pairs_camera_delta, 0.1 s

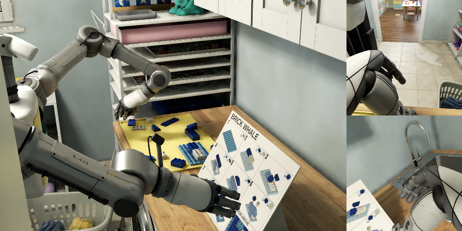R 111 183 1040, 55 29 78, 76 20 -61, 49, tips 13 18 134, 25 83 135, 7 84 136, -11 84 131. L -203 -4 1914, -28 62 73, 81 -26 53, 35, tips 13 -15 134, 17 -86 136, 7 -47 80, -11 -44 71. Base. Camera 796, -4 -93 -36

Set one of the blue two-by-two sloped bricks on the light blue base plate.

R: position x=+0 y=+0 z=+0 grip=-1 thumb thumb_x=+0 thumb_y=+0 thumb_z=+0 index index_x=+0 index_y=+0 index_z=+0 middle middle_x=+0 middle_y=+0 middle_z=-1 ring ring_x=+0 ring_y=+1 ring_z=+0 | L: position x=+2 y=+2 z=+21 rotation rx=+3.6 ry=+6.9 rz=+5.3 grip=+1 thumb thumb_x=+0 thumb_y=+0 thumb_z=+0 index index_x=+0 index_y=+0 index_z=+0 middle middle_x=+0 middle_y=+0 middle_z=+0 ring ring_x=+0 ring_y=+0 ring_z=+0 | base forward=+0 left=+0 turn_left=+0.0
